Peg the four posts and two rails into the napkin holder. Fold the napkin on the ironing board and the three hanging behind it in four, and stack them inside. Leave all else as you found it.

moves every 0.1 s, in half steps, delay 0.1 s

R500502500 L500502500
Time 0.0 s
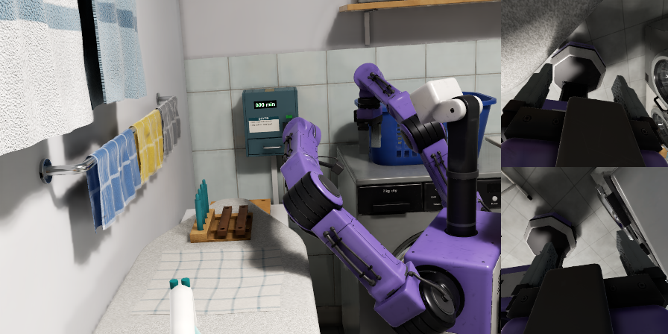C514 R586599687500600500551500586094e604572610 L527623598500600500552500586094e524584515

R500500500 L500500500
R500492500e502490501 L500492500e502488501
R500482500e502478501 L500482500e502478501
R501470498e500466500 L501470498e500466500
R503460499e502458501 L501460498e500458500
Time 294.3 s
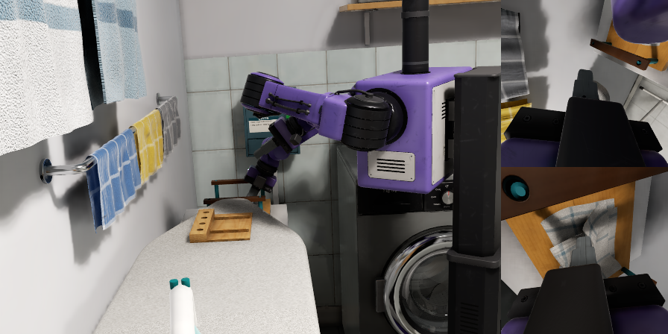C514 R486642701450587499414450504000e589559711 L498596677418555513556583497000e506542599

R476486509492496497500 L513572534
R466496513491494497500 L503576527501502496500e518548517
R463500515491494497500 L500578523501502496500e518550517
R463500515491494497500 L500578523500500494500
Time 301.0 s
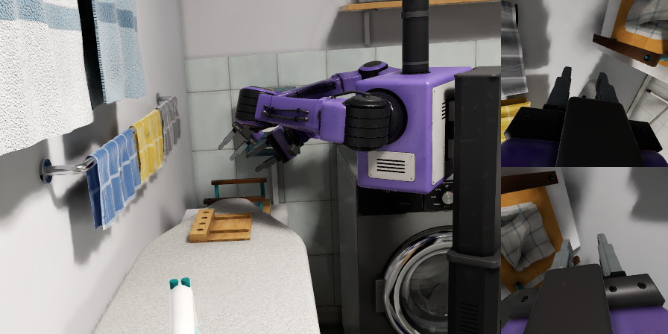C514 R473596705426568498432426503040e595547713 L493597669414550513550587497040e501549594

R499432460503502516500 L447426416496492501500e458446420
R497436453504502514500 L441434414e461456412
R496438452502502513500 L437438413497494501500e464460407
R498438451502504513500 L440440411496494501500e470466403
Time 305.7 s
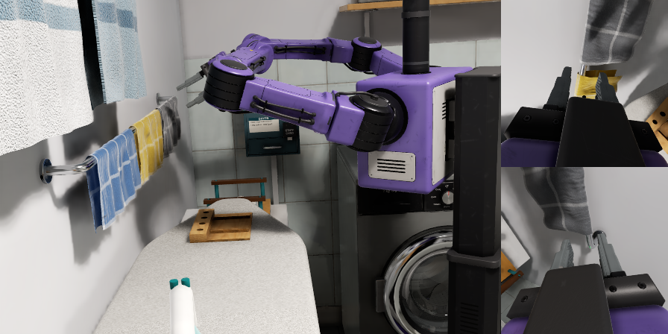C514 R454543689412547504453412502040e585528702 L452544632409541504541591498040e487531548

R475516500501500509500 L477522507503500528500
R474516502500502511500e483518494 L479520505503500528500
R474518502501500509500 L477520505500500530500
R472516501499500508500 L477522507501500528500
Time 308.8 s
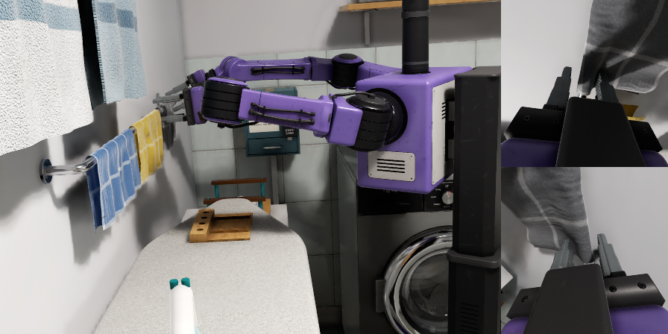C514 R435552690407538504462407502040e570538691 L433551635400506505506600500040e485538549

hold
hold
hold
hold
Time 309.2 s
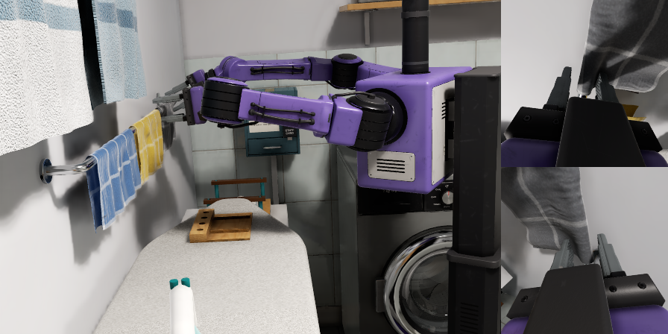C514 R435552690407538504462407502040e570538691 L433551635400507505507600500040e485538549

hold
hold
hold
hold
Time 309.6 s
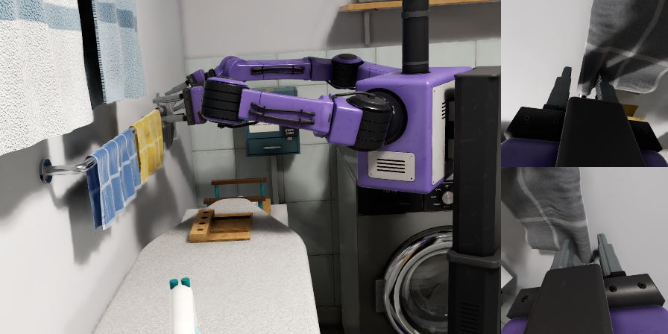C514 R435552690407538504462407502040e570538691 L433551635400506505506600500040e485538549

hold
R502502501500500500497 L500502500500500500497
hold
R502502501500500500497 L500502500500500500497
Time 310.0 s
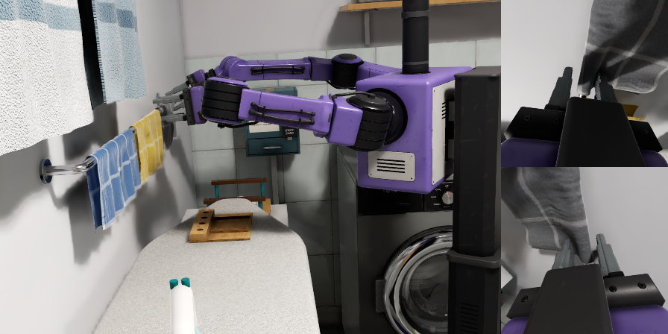C514 R435552690407538504462407502037e570538691 L433551635400507505507600500037e485538549

R501502498
R501502498502500501497 L500502500500500500497
hold
R500502500500500500497 L500502500500500500497
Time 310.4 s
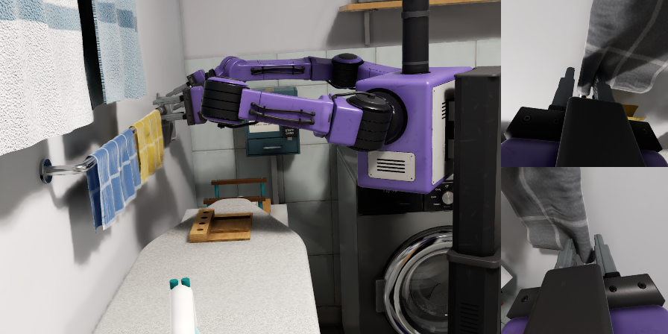C514 R435552690407538504462407501031e570538691 L433551635400507505507600500031e485538549

hold
R500502500500500500497 L502502501500500500497
hold
R501502498500500500497 L500502500500500500497
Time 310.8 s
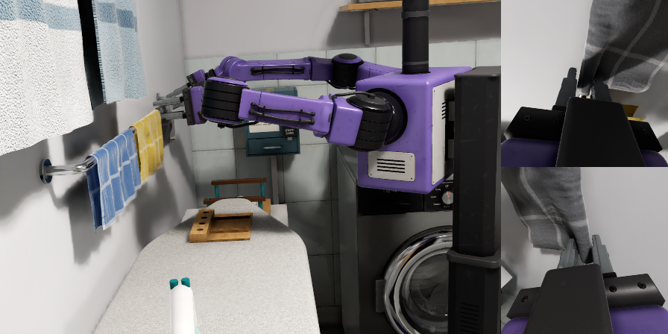C514 R435552690407538504462407502025e570538691 L433551635400507505507600500025e485538549

hold
R502500501500500500497 L500502500500500500497
hold
R502502501500500500497 L503500499500500500497
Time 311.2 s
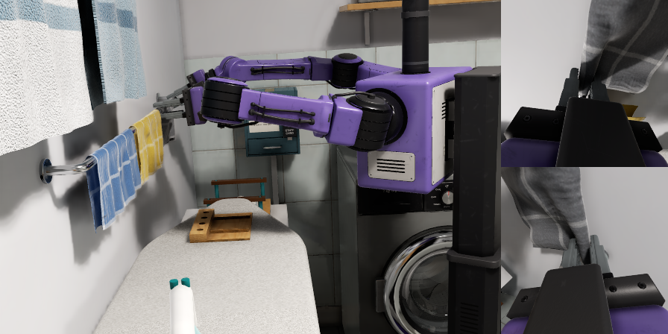C514 R435552690407538504462407502019e570538691 L433551635400507505507600500020e485538549

hold
R500502500500500500497 L500498500500498500497
hold
R500502500500500500497 L500498500499500502497
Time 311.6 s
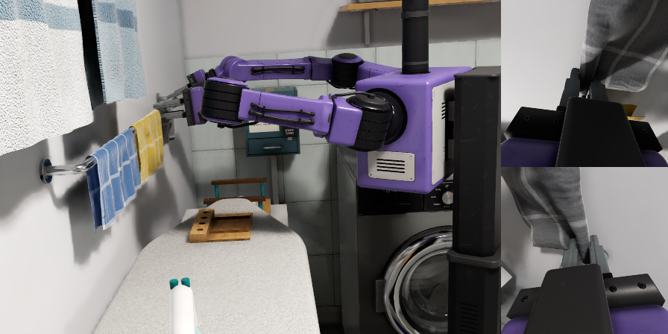C514 R435552690407538504462407501018e570538691 L433552635400507504507600500018e485538549

R500502500500500500497
L500498500499500502497
R500502500499500502497 L500498500500500500497
hold
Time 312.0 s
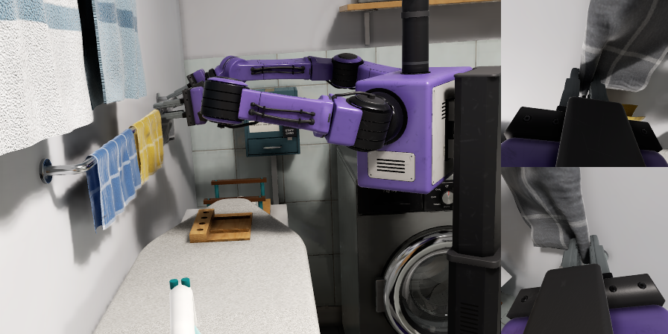C514 R435552690407538504462407501018e570538691 L433552635400507505507600499018e485538549

hold
R504502499498502499497 L504498499
R508500501 L509498499
R511500500500500500497 L513496500499500502497
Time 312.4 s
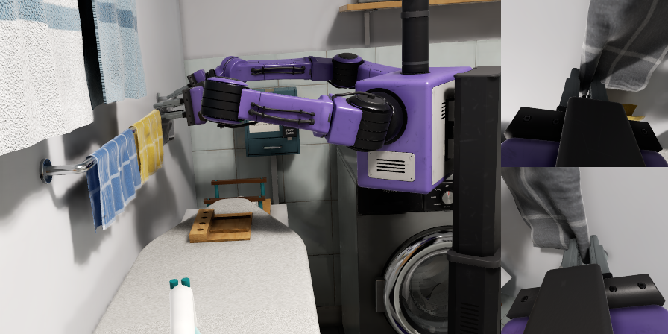C514 R435552690407537504463407502018e570538692 L433552635400508505508600500018e485538549

R513498498500500500497 L515496499499500502497
R515496499500500500497 L517496500499500502497
R517496500 L518496498
R517496500 L518496498
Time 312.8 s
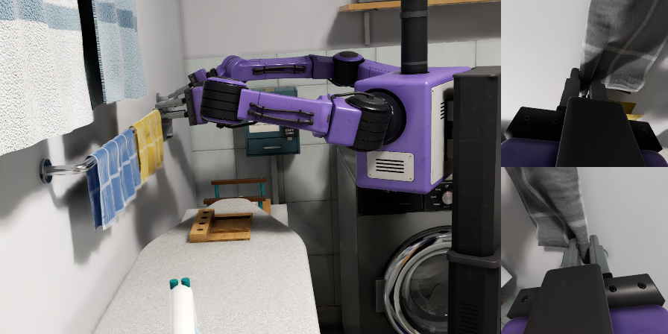C514 R436552690407537504463407501018e571537693 L434551635400507505507600499018e485538549

R517496500 L517496500
R517496500498500499497e511498512 L517496500502500501497
R517496500498500499497e511500512 L517496500501500503497
R515498499500500500497 L515496499499498502497
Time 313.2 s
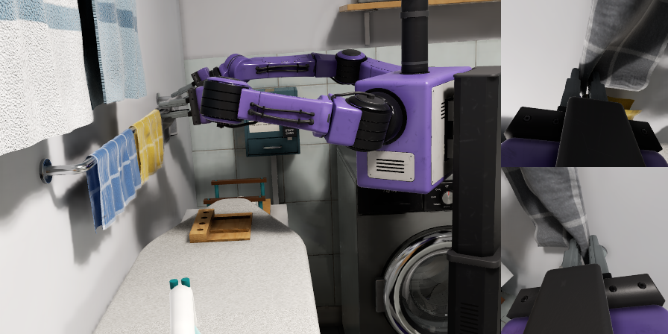C514 R439551690407537504463407502015e573536695 L437551635400507505507600500016e485538549

R510498497500500500497 L509504499498498499497
R504500499500500500497 L504506499500500500497
R502500501500500500497 L502506501500500500497
hold
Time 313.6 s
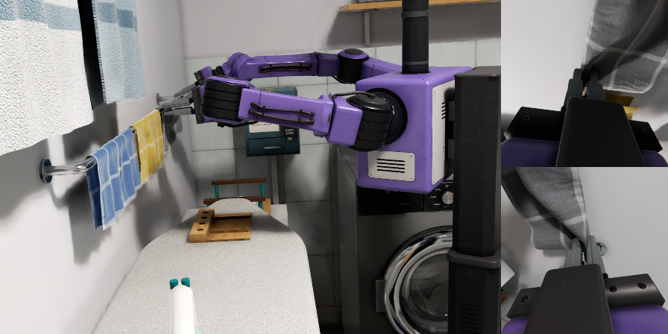C514 R440550690407537504463407502008e575535696 L439551635400507505507600500010e485538549

R501500498500500500497 L502502501500500500497
R501502498
R500502500500500500497
hold
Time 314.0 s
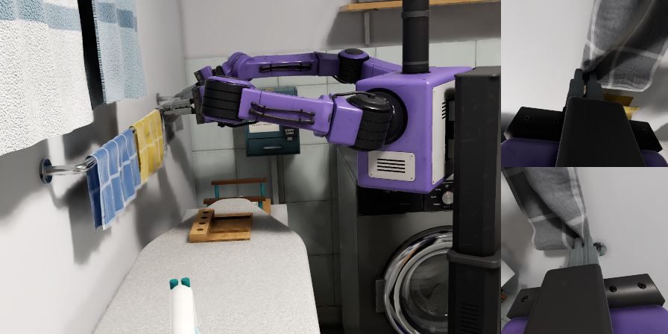C514 R441550690407537504463407502002e575535696 L439551635400507505507600500008e485538549

hold
R500502500500500500506
hold
hold
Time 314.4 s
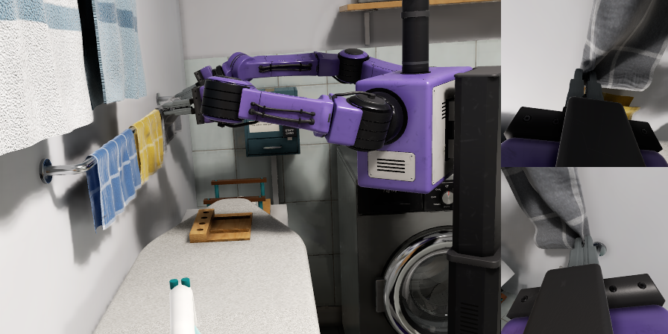C514 R440550690407537504463407502002e575535696 L439551635400507505507600500008e485538549

hold
hold
hold
hold
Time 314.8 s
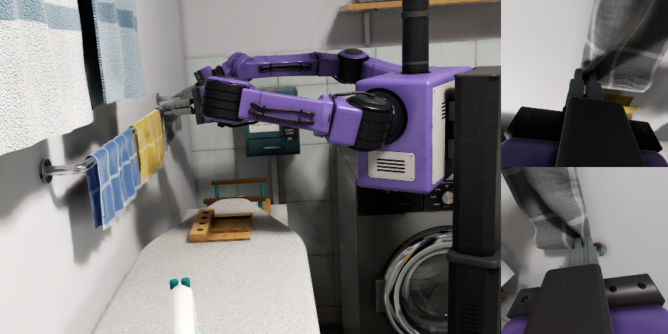C514 R440550690407537504463407502002e575535696 L439551635400507505507600500008e485538549

hold
hold
hold
hold
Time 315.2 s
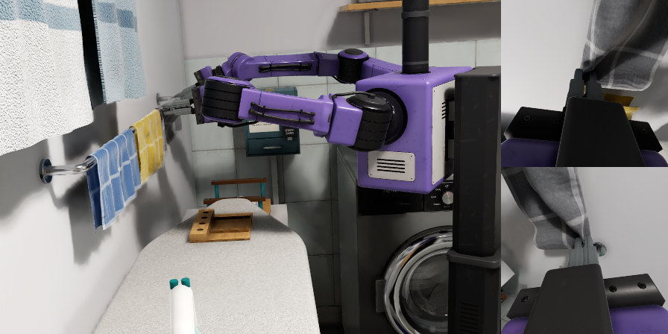C514 R440550690407537504463407502002e575535696 L439551635400507505507600500008e485538549

hold
hold
R506498500501498498490 L504496499499498496500e499502502
R511492500499496496500 L509488499500496489500e501498504
R520482498499496491500 L517480500500496483500
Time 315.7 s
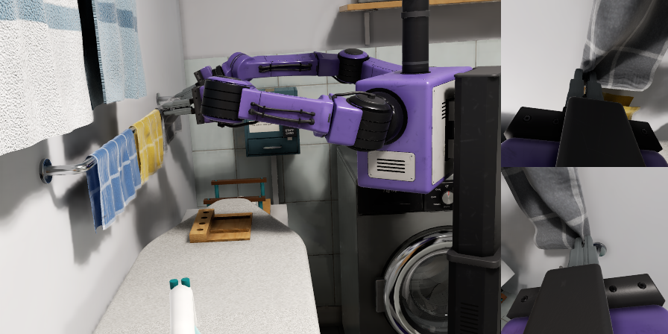C514 R441550690407537504463407502002e575535696 L439550635400507504507600500008e485538549

R525478496500498489500 L523476500500498477500
R531476496500500487500 L528472497498500474500
R535476495501502485500 L531472496500502470500
R539476497500502483500 L534474495498502470500
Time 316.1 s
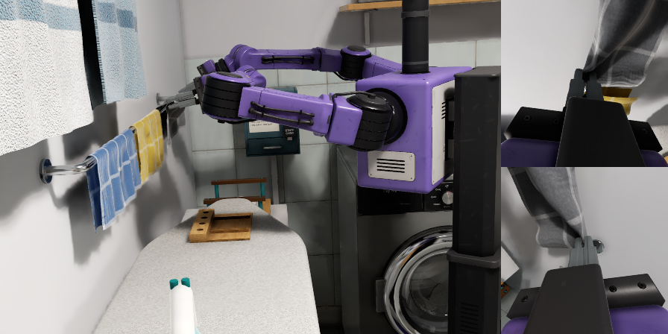C514 R444547690409542502458409501002e577532698 L442547635402518503518598500008e485535550

R540478495500502483500 L535476495499504468500
R544482494498504482500 L537480496498504470500e507480498
R545484492498504482500 L538482494499504468500e507482498
R551486488498506480500 L540486488499504468500
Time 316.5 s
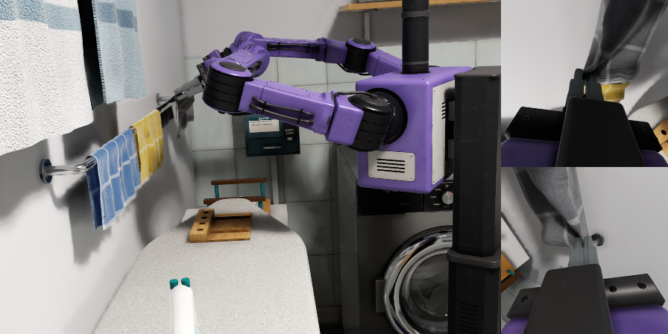C514 R452542689415552504448415502002e581527699 L449541634408539505539592498008e487531549

R553488482498506480500 L539486484499506468500
R558488478499508478500e523468500 L539488478497508467500
R560490472499510478500e522468497 L540490476497510467500
R561494470497512478500e521468495 L541494474497512467500
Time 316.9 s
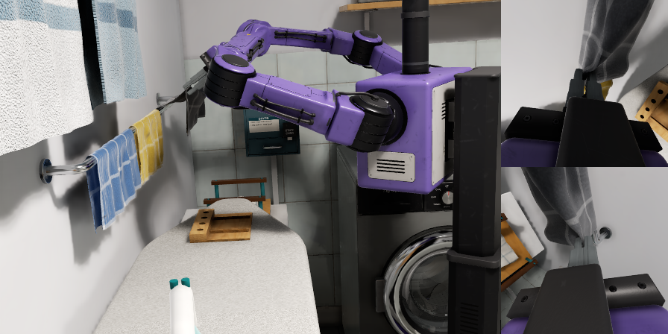C514 R462539686422562507439421505002e586522699 L456538631418557507557582495008e488527547

R561500470497512478500 L539498473496512469500
R561506466497514478500 L535506472495514471500
R562512462495516477500 L532512469495514473500
R564522457495518477500 L529522466494518475500
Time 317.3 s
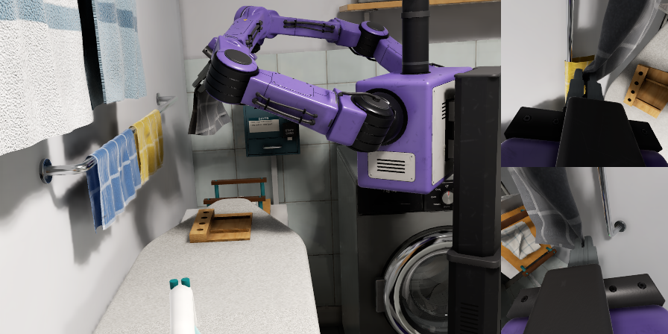C514 R473538681431572511429430512002e590516698 L464538626432572511571569488008e489525541

R566530451494520475500e512470483 L526530460494520475500e495524458
R568540445494522475500e508472482 L525540458494522475500
R566546443492524474500 L521546457493524477500
R565552440491524476500 L519552458493524478500
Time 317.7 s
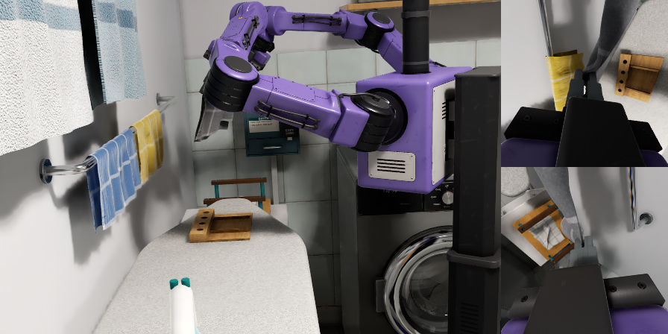C514 R485542673444581517422441523002e593510695 L469542620446583516579556476008e489529533

R561552441491524478500 L518552460491524482500
R552546448491522482500 L516546465493520485500
R539538461493518485500 L511536474493516489500
R522524478 L507522486
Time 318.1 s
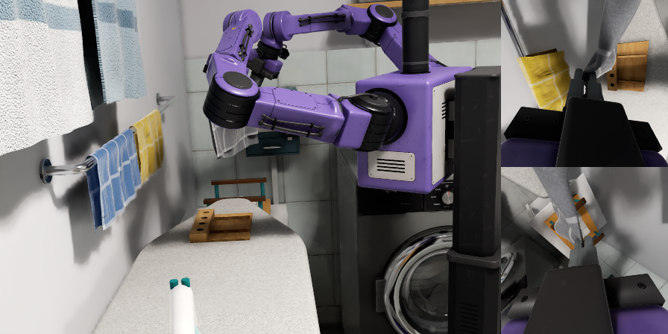C514 R495550663457588519420452536002e594505691 L472550613458589519581547463008e489536524

R510512491
L500504500
hold
L500502500
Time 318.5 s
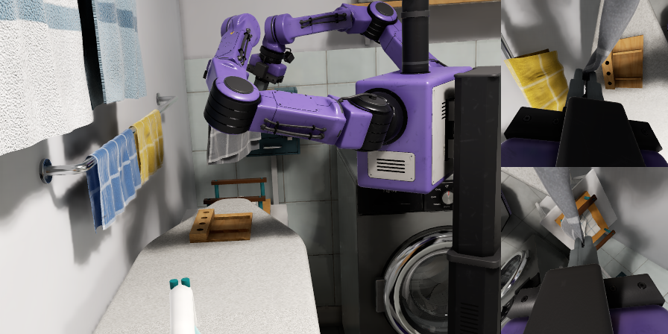C514 R499554659462591520420458542002e593503689 L473554610462590519580543458008e489537522

hold
hold
hold
hold
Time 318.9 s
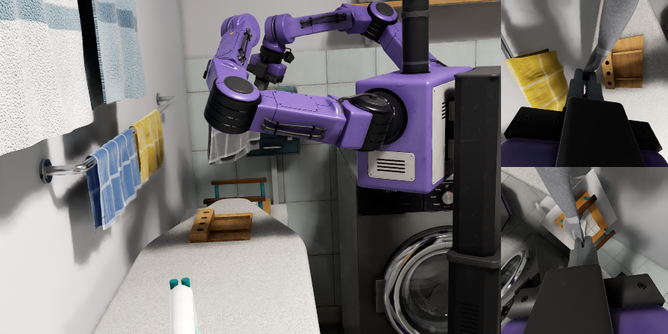C514 R499554659462591520420458542002e593504689 L473554610462590519580543458008e489537522

hold
hold
hold
hold
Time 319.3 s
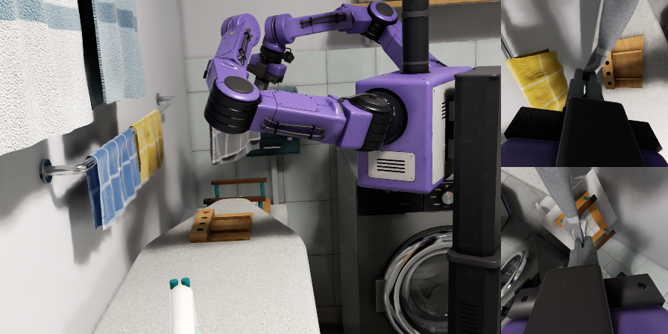C514 R499554659462591520420458542002e593504689 L473554610462590519580543458008e489537522

hold
hold
hold
hold
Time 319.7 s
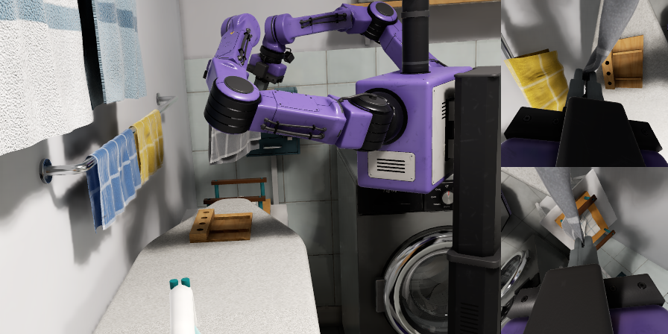C514 R499554659462591520420458542002e593504689 L473554610462590519580543458008e489537522

hold
hold
B500500506
B500500515
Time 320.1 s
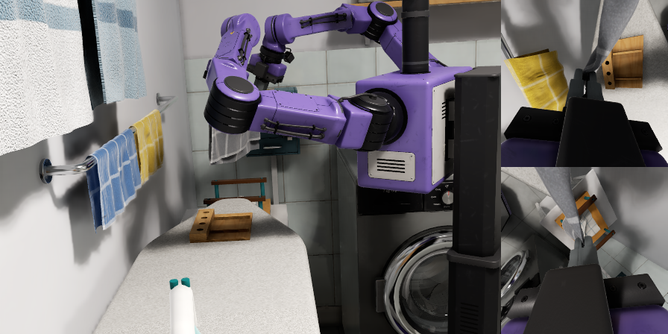C514 R499554659462591520420458542002e593504689 L473554610462590519580543458008e489537522

B500500527
R499502496 L499502496 B500500538
B500500548
R499502496 L499502496 B500500556
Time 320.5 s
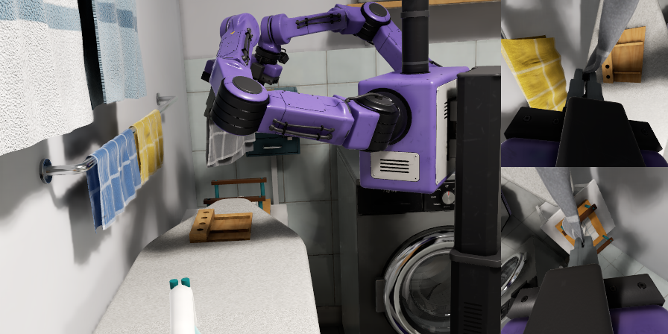C514 R495554654461591517418458538002e586504688 L472554604461590517582543462008e494537514

Re497506503 B500500563
L501502498 B500500569
B500500575
B500500579
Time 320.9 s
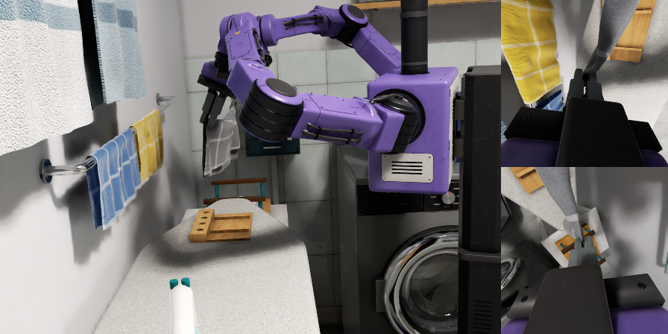C514 R485554631459591510412458521002e568504683 L472554577458590509588543479008e509537495

R501502496 B500500582
B500500582
B500500582
B500500581
